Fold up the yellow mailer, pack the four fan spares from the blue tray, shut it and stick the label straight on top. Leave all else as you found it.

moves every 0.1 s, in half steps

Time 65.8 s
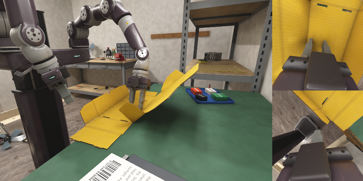C517 R440548370524593526548512413000e415426363 L497565394485593467409501542035e472458440

R519564508500492502500
R528568504500492500500
R536548496
R548520487500498500500
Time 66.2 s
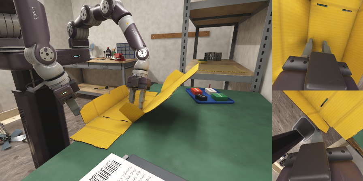C517 R446560371522593528552513416000e423437361 L497565394485593467409501542035e472458440

R560494479
R567482485
R570482500
R567484520
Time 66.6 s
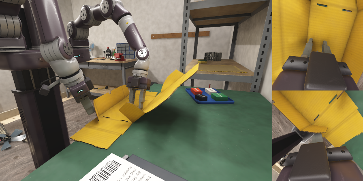C517 R460557369521594528553513416000e428438364 L497565394486593467409501542035e472458440

R561486537
R545494554
R528498564
R507506567
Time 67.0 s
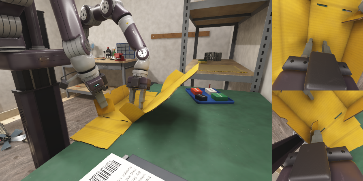C517 R468556381522594527553513416000e433437373 L497565394485593467409501542035e472458440

R491512564
R488510542500500500500
R494500515
R506472483
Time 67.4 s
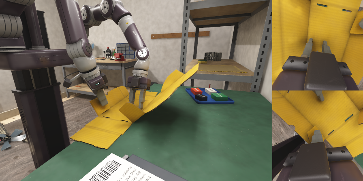C517 R466557388522594527552512416000e434437379 L497565394485593467409501542035e472458440

R514444460
R511424445
R503424443500502498500
R493456453503514495500
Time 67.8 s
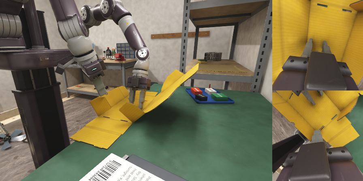C517 R468541377524593527551512415000e427427375 L497565394485593467409501542035e472458440

R482498471506526491500
R476518478509534490500
R474520479507534489500
R474520479507534487500
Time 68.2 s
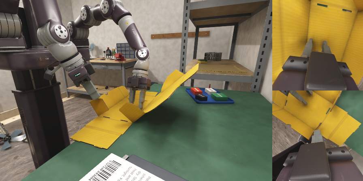C517 R462545372537589525531514406000e423428369 L497565394485593467409501542035e472458440

R476518480509534488500
R476518478511534486500
R476518478511534486500
R476518478510534486500
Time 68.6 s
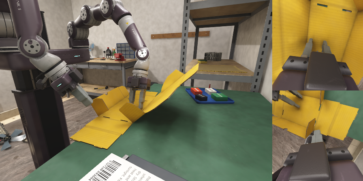C517 R457549367552583521508520402000e419432362 L497565394485593467409501542035e472458440

R476516478511532486500e487530458 Le502514500
R476516478511532486500
R476518478511530486500
R474518479514530485500
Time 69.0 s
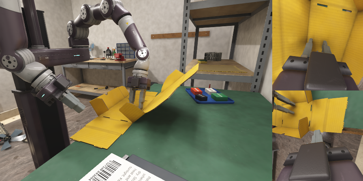C517 R452552362565575515489529405000e416440353 L497565394485593467409501542035e472458440

R476516480514530485500
R476518480514530485500
R476518480514528485500
R476516478514526483500
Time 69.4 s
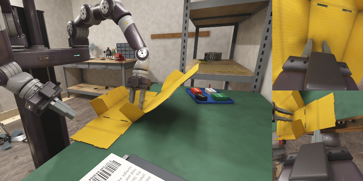C517 R446556357575565507473541413000e410450344 L497565394486593467409501542035e472458440

R476520480514526483500
R483540484511520488500
R493560488506512491500
R509568490503506497500
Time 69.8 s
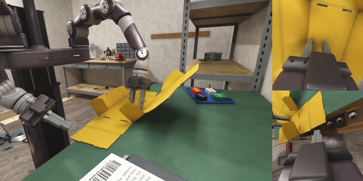C517 R443564354581558502467549420000e404464337 L497565394486593467409501542035e472458440

R521564491
R536540488
R541510483501500502500
R527472482504494509500
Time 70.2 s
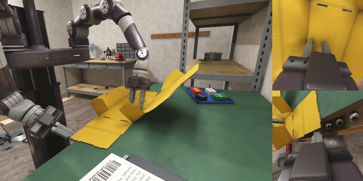C517 R450572351581559503466551421000e409472338 L497565394486593467409501542035e472458440

R510442484508488520500
R502420492511486525500
R505410505512484526500 L495518503
R512406526511484523500
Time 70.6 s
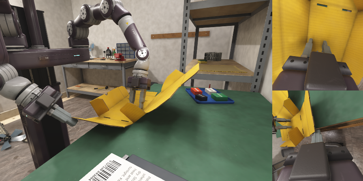C517 R451555350569571516466551421000e409449342 L498565393486593467409501541035e472458440

R521408542508486520500
R527418560500490516500
R532428571497492514500
R533444578495494511500
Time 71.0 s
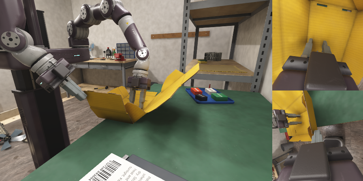C517 R456541361559578520465547419000e413428357 L498565393486593467409501541035e472458440

R530458573494496509500
R520478548
R508492518
hold
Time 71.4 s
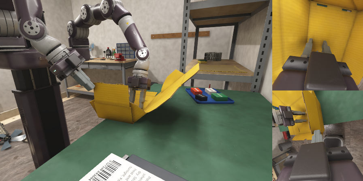C517 R460535371556581518464543417000e415421369 L498565393486593467409501541035e472458440

hold
R496504491
R489510477502500499500
R479528452506502493500
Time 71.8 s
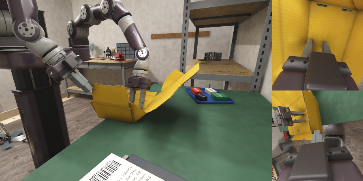C517 R458537367557580520465545418000e414423366 L498565393486593467409501541035e472458440

R471546431506504491500
R467560422506504491500
R468558429506502491500
R461518450503502495500
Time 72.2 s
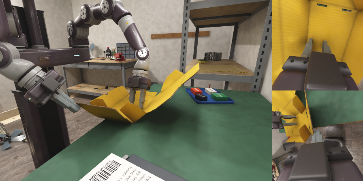C517 R451548352562575523467552421000e410436348 L498565393486593467409501541035e472458440

R454472469
R451448480
R456450486498498501500
R485468501494486501500
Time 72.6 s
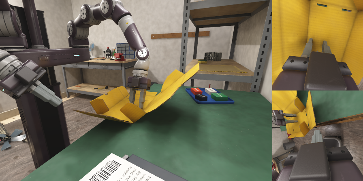C517 R441539347562575522468551420000e399429346 L498565393486593467409501541035e472458440

R518490521487474501500
R533498533483466502500
R533500534483466502500
R531500532485466503500
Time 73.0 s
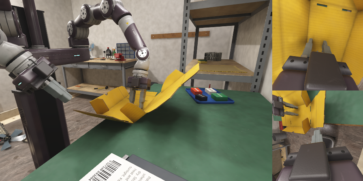C517 R448539354555579528487541409000e404427351 L498565393486593467409501541035e472458440

R532500530485466501514
R534500531484466500500
R531500532485466501513
R531498532485466501500
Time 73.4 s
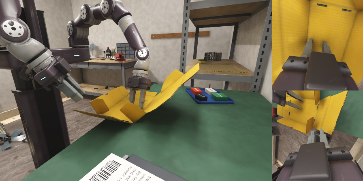C517 R455539360547582532511530405018e411426356 L498565393486593467409501541035e472458440

R532500530486466499503
R534500531486466499500
R532500530488466499504
R532500530488466499500
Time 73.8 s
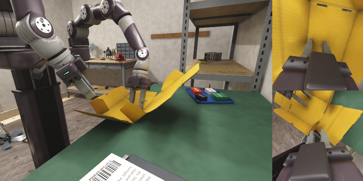C517 R461539366540585534532521408025e417426362 L498565393486593467409501541035e472458440

R532500530488466499504
R532498530488466499500
R532500530488466497503
R532500528488468497500
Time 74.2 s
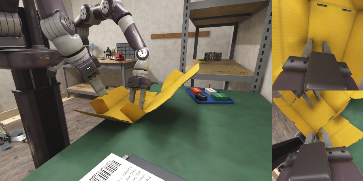C517 R469539373531588535558512419032e423427368 L498565393486593467409501541035e472458440

R532500528488466497504
R530500530490466500500
R532498530490466500503 L495512505501500502506
R532500530490466498500 L492482517501498502500
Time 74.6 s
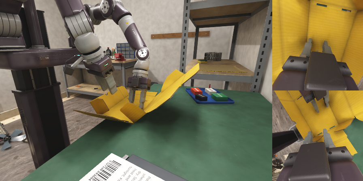C517 R475539379522591535577506436039e428429374 L497564394485594468409500541042e472458440

R532500530490466498505 L493446529500496500494
R530500532492468498500 L503418538
R529502534492470498500 L505414546500498500479
R526522537494474499500 L509418549
